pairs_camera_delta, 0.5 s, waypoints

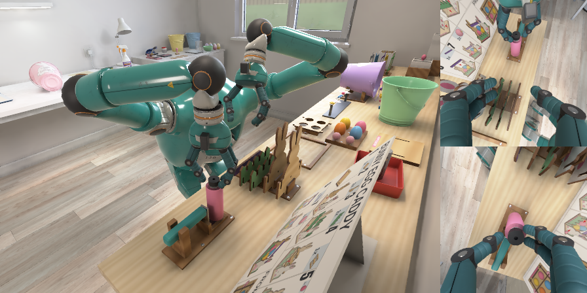R -18 73 559, 3 87 50, 97 9 -21, 32, tips 0 -25 146, 12 23 147, -12 24 147. L 64 -77 657, -18 98 3, -90 -18 41, 56, tips 0 37 145, 12 -36 146, -12 -35 147. Base. Camera 1261, -3 -86 -50

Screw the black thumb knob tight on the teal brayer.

R: position x=+1 y=+1 z=-1 rotation rx=-1.9 ry=-51.8 rz=-29.7 grip=+1 thumb thumb_x=+0 thumb_y=+0 thumb_z=+0 index index_x=+0 index_y=+1 index_z=+0 middle middle_x=+0 middle_y=+0 middle_z=+0 | L: position x=+0 y=+0 z=+0 grip=+1 thumb thumb_x=+0 thumb_y=+0 thumb_z=+0 index index_x=+0 index_y=+0 index_z=+0 | base forward=+0 left=+0 turn_left=+0.0
